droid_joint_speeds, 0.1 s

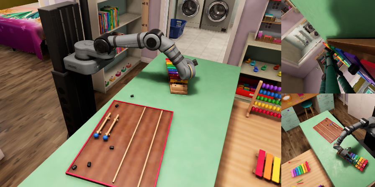R joints 3 -10 69 67 39 103 -80, 591 315 69, -29 91 -29, 11 -27 -96, 2. Torso joints 701. Base. Camera 876 -885 665, -36 73 -58, 89 46 2

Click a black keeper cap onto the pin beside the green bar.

[0.01, 0.00, -0.04, 0.06, 0.03, 0.04, 0.00, 1.00, -0.002, 0.000, 0.000, 0.00]
